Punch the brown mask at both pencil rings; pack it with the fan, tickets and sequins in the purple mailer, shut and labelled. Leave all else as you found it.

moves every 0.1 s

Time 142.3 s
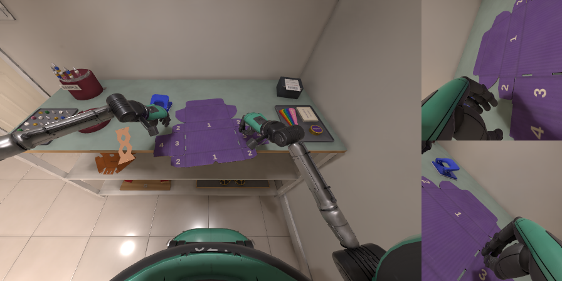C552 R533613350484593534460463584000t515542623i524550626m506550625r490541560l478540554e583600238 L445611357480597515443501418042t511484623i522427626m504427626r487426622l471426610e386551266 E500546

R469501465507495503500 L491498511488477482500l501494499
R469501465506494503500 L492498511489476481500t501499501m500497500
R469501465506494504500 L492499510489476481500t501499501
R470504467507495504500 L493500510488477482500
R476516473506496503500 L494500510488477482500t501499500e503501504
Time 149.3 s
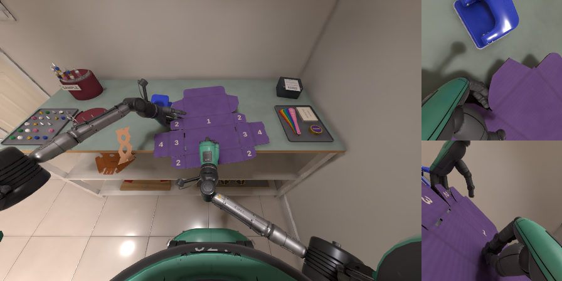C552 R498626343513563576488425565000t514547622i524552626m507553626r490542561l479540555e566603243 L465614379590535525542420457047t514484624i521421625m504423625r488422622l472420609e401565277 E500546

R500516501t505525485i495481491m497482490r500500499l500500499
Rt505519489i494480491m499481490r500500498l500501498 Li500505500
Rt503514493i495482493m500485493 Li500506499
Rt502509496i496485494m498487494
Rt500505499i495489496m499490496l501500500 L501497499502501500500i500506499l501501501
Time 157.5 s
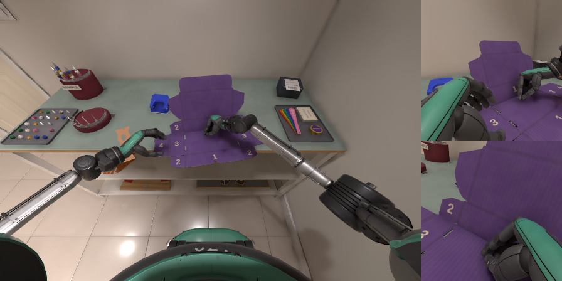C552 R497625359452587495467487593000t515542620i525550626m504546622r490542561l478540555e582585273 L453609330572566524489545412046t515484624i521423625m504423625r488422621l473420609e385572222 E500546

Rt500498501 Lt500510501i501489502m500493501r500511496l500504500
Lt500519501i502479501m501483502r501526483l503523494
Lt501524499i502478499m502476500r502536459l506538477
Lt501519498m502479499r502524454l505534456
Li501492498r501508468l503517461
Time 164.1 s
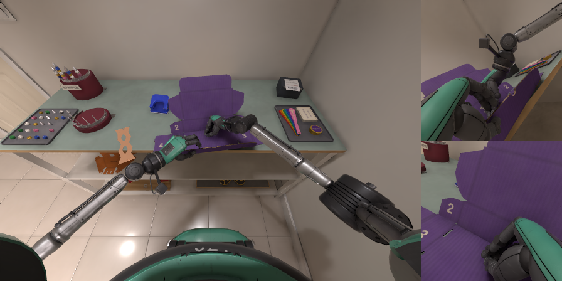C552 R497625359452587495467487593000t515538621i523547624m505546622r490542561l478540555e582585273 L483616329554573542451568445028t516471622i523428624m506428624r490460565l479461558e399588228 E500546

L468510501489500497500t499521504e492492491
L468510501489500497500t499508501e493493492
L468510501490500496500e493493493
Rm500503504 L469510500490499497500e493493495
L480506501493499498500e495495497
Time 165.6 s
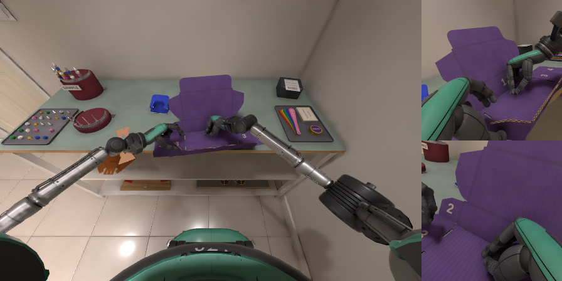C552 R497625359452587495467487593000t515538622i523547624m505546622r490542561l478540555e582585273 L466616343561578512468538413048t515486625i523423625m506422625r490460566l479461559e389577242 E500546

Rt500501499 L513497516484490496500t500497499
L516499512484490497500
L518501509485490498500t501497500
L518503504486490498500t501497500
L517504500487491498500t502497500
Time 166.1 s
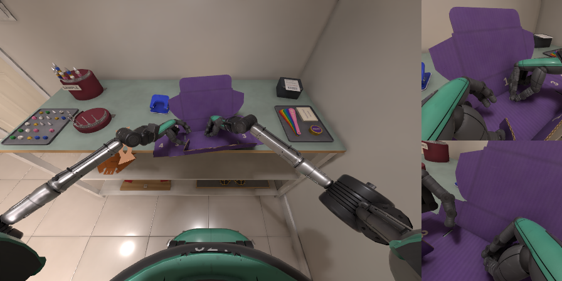C552 R497625359452587495467487593000t515538621i523547624m505545622r490542561l478540555e582585273 L474616346564577502486514402046t514483624i523423625m506422625r490460566l479461559e393578250 E500546

L511503500491494499500
L501502501
L479501499t502500500
L460502496500499500500
L450503499498496499500t500502501
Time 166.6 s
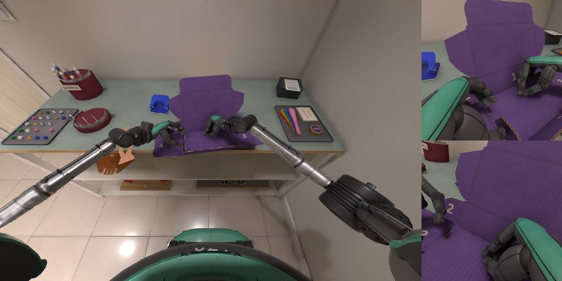C552 R497625359452587495467487593000t515538621i523547624m505545622r490542561l478540555e582585273 L468617345564577501491509401044t516481624i523423625m506422625r490460566l479461559e390576248 E500546

L450505506495493497500e482479491
L452507517490488495500
L458509526488484494500t499501500
L473508536490486495500
L491506542494491497500
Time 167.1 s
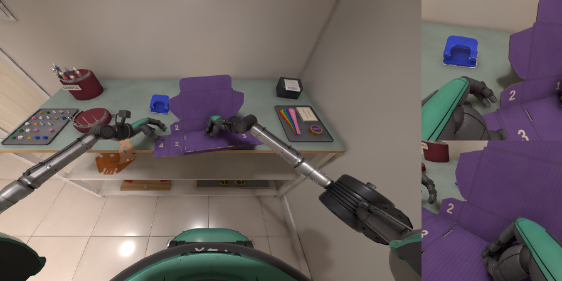C552 R497625359452587495467487593000t515538621i523547624m505546622r490542561l478540555e582585273 L445620357571570504513493401046t515484625i523423625m506422625r490460566l479461559e388572249 E500546

L516503536497496499500
L534501523
L529500503500500501500
L514499487501501502500
L505498480503503503500
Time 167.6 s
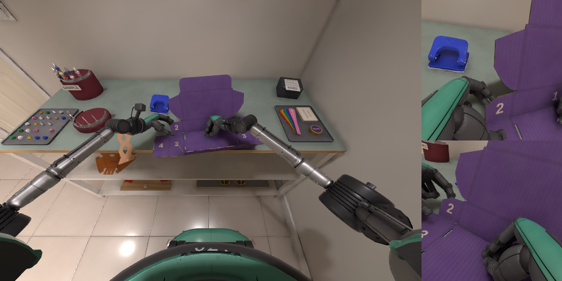C552 R497625359452587495467487593000t515538621i523547624m505545622r490542561l478540555e582585273 L455620362570571504514492401047t515484625i523423625m506422625r490460566l479461559e394577256 E500546

L505496481504504503500
L509497484504505502500
L514498486503505502500
L517498489504505503500i501503500
L519499492504505503500
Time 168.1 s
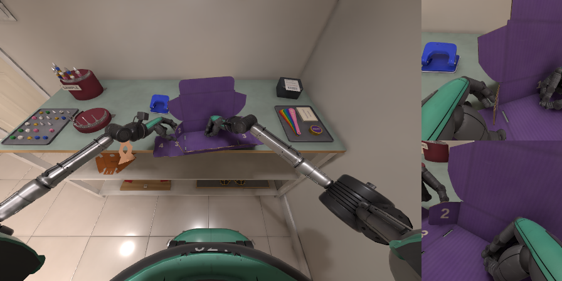C552 R497625359452587495467487593000t515538621i523547624m505545622r490542561l478540555e582585273 L461618353566575505506501400047t515484625i523422625m506422625r490460566l479461559e391575251 E500546

Rt499502500 L521501497504505502500
L521502501504504501500
L519504505504504502500
L517506507504504502500
L512506506502503501500
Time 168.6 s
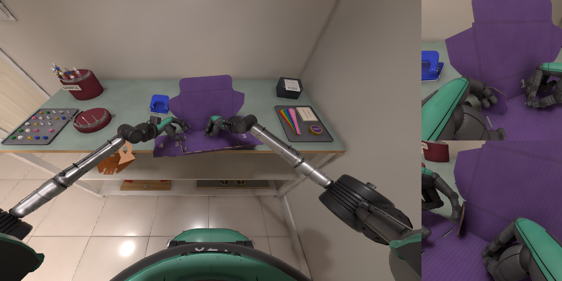C552 R497625359452587495467487593000t515538622i523547625m505545622r490542561l478540555e582585273 L470619354564576505498509400044t515482625i524424625m506422625r490460566l479461559e395579253 E500546

Rt500502499 L505504503i500499501
hold
Lt500503500
Li500499500
hold
Lt499504500i500498500
hold
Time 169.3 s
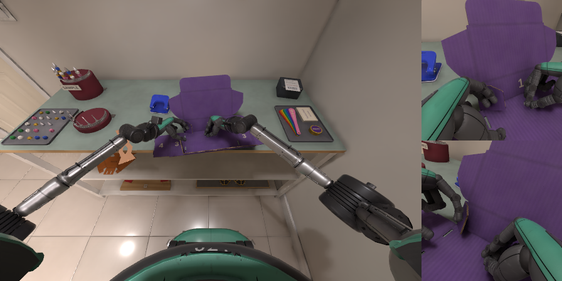C552 R497625359452587495467487593000t515538621i523547625m505545622r490542561l478540555e582585273 L471619354564576505498508400044t515482625i524424626m506422625r490460566l479461559e396579254 E500546

Lt499504499
Lt499504499i500498499
Lt499505499
Lt499505500
hold
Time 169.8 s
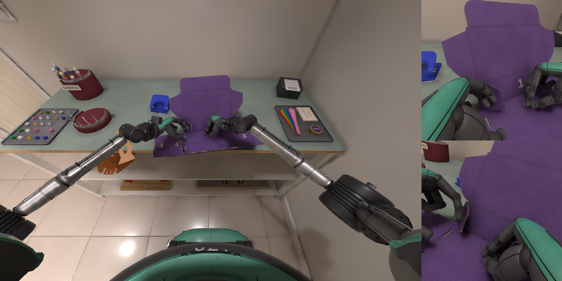C552 R497625359452587495467487593000t515538621i523547625m505545622r490542561l478540555e582585273 L471619354565576505498508400046t515483623i524423625m506422625r490460566l479461559e396579254 E500546

hold
L476500496t499510501i500494501m500495500
L451497491502500501500t499516500i500487500m500490500
L442497484508504504500t500513500
L449499479513508507500t501503500i500496500
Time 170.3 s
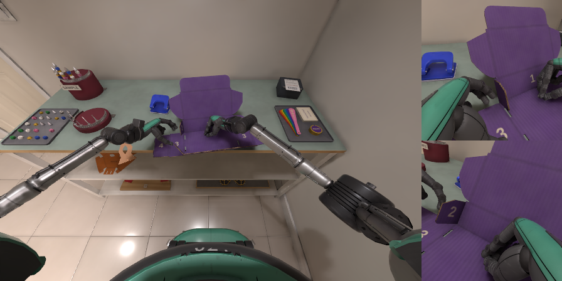C552 R497625359452587495467487593000t515538621i523547625m505545622r490542561l478540555e582585273 L458618351563577506497511401066t514495624i524413625m506415625r490460566l479461559e386571247 E500546

L461503475518512510500t501497500
L471506474520514512500i500502500e492497463
L475509473522515513500e506519455
L474510471523515513500e516529449
L472510469525516513500e522530450
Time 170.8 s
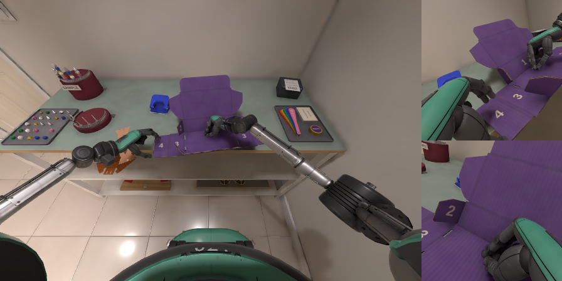C552 R497625359452587495467487593000t515538621i523547625m505546622r490542561l478540555e582585273 L439621337550584521470540414067t515494624i524413625m506413625r490460566l479461559e384571227 E500546

L472512469524516514500e527529455
L476526475520513512500e530529470
L483541483514509508500e530529486
L492535491507505504500
L498516498
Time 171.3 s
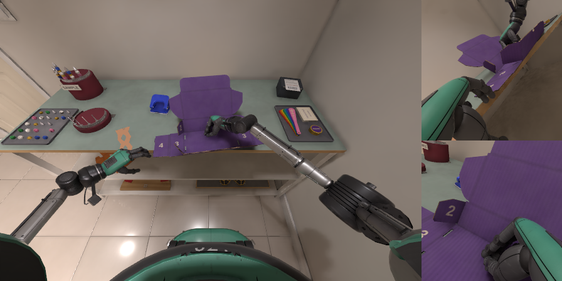C552 R497625359452587495467487593000t515538621i523547625m505546622r490542561l478540555e582585273 L427634324540582541443558441067t515494624i524413625m506413625r490460566l479461559e398584213 E500546

L500503501500501501500
hold
hold
L503504502
L507506503
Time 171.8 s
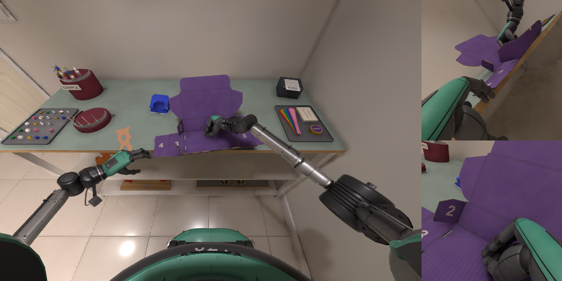C552 R497625359452587495467487593000t515538621i523547625m505546622r490542561l478540555e582585273 L427635324540582541442557442067t515494624i524413625m506413625r490460566l479461559e398585214 E500546

L511505503
L514501503
L513491504499503501500
L511482505498507502500
L510475507497510503500i502493500
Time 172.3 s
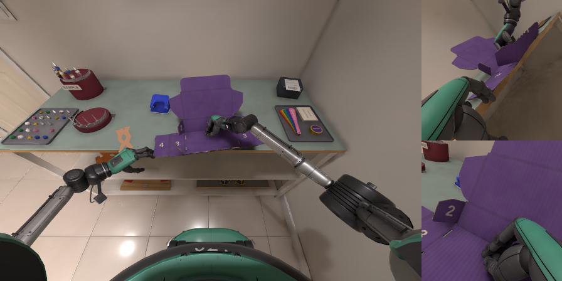C552 R498625360452588495467487593000t515538621i523547625m505545621r490542561l478540555e583585273 L432633325540583539439556444062t515494624i522420625m506414625r490460566l479461559e397584216 E500546

Rt499501499 L512471509497512503500i502490500m501498500e478482521
L515469513496514504500i502488500
L517469517496515505500i501489500
L518469520496516506500i501492499m500498500
L519471521497515506500i500495499m500499500
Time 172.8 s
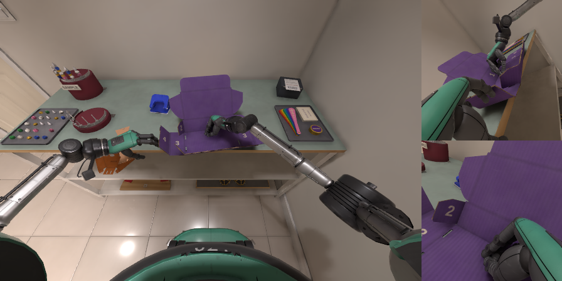C552 R497625359452588495467487593000t515538621i523547625m505545621r490542561l478540555e582585273 L439617331542588524423548458068t515494624i525410625m507412625r490460566l479461559e387576231 E500546

L520476520497514506500i500498500m500500501
L522481519497514505500m500501500
Rt500502500 L524485519498513505500i499500500
Rm500505505 L525488519498513505500i499500500
L525492519499512505500i499500500
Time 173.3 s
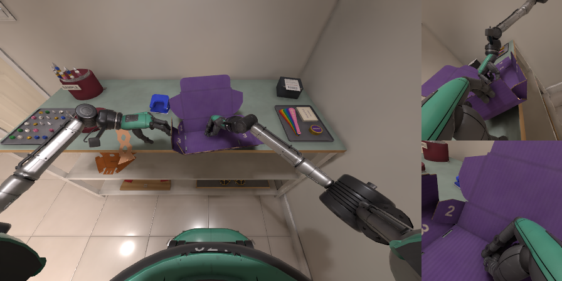C552 R497625359452588495467487593000t515538621i523547625m505544621r490542561l478540555e582585273 L449607339537592511411539475068t515494624i524410625m507413625r490460566l479461559e392575252 E500546

L525495519499511504500i499500500
L524499518500507502500i500501500
L522501516500502500500
L518503511500500500500
Rm500506505 L516504507500499502500
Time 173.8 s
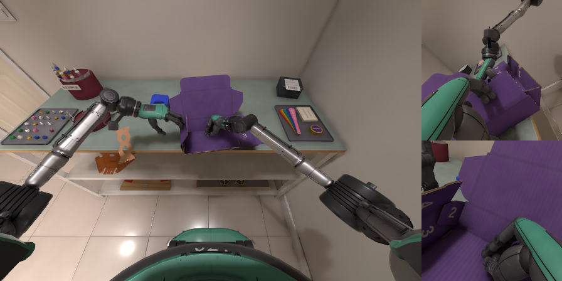C552 R497625359452588495467487593000t515538621i523547625m505544621r490542561l478540555e582585273 L462606348535594505407535487067t515494624i524412625m507413625r490460566l479461559e401577266 E500546

L514507504500500503500
L513509504500500503500i499500500
L511511503499500503500
L507510503499499503500
L503508502
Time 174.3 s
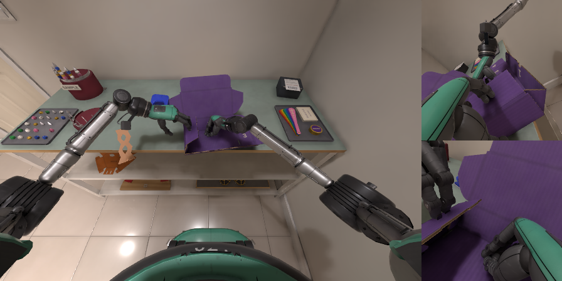C552 R497625359452588495467487593000t515538621i523547625m505545621r490542561l478540555e582585273 L468609349530595505406531486068t515494624i524410625m507413625r490460566l479461559e404578268 E500546

Li500503500
Li499504501
hold
Li499505501
hold
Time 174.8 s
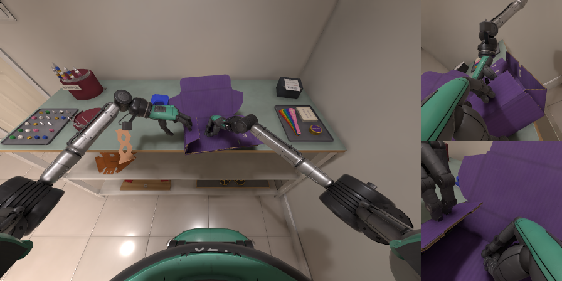C552 R497625359452588495467487593000t515538621i523547625m505545621r490542561l478540555e582585273 L468609349531595505406531486067t515494624i524411626m507413625r490460566l479461559e404578268 E500546

Li499505500
Li499505500
L500503502i499506500
Rm500505504 L498487501
L497469501
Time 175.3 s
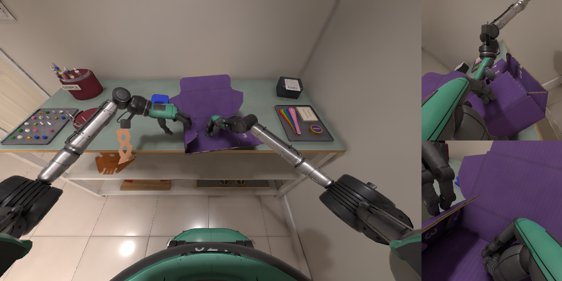C552 R497625359452588495467487593000t515538621i523547625m505545621r490542561l478540555e582585273 L467605349530595505406530486064t515494624i523416626m507413625r490460566l479461559e403577268 E500546

Rm500505505 L498457500i500501500e490484506
L500455497i501497500
L503455496
R501511496 L504458496i501497500
R503492497 L502474498
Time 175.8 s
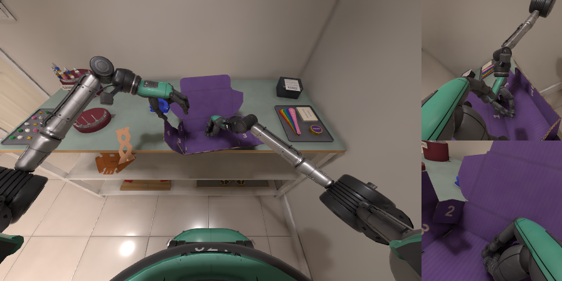C552 R497625359453588494467488593000t515538621i523547625m505546622r490542561l478540555e582585273 L468582346529595505406530486066t515494624i524413626m507413625r490460566l479461559e399570271 E500546

R509471498497500501500 Li500499500
R525461502497502505500m500501501
R543467504496503508500t501507498i499497499m500497498
R555479504494503509500t500491501i501502501m501501500r500499506l501499505 L501499499
R559486505494503510500t500493501
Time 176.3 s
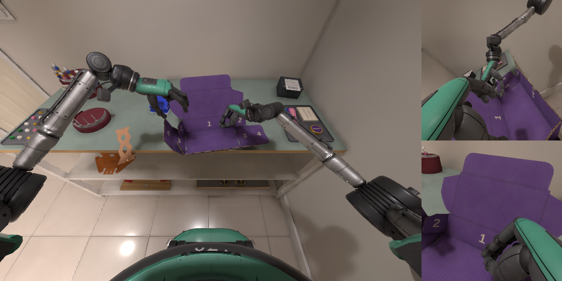C552 R516609359443581490471492595000t514536622i524548625m506549625r490541564l479540558e594580270 L468581346529595505406530486066t515494624i524413626m507413625r490460566l479461559e399569271 E500546

R559489506494503510500
R559490507494504510500t500497501
R559492509494504510500t500499501 L500501500
R559495512493504510500
R558498516493504510500t500501501i500502500
